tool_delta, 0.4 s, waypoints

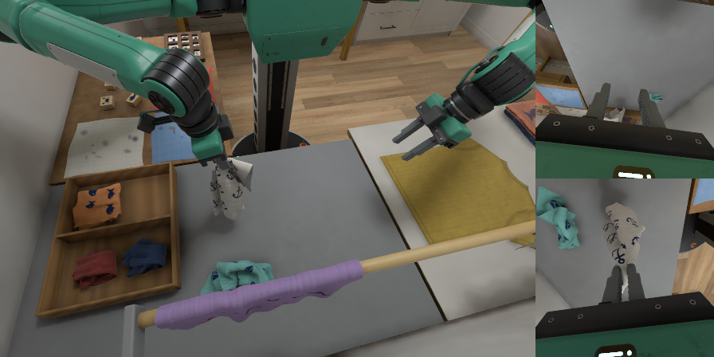R -82 442 315, 19 98 5, -23 0 97, 10. L 344 468 383, -46 88 -7, 16 1 -99, 43. Base. Camera 719, 2 85 52, 100 -3 0

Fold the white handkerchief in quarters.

R442490516500496500496 L500500500500500500500 B500500500
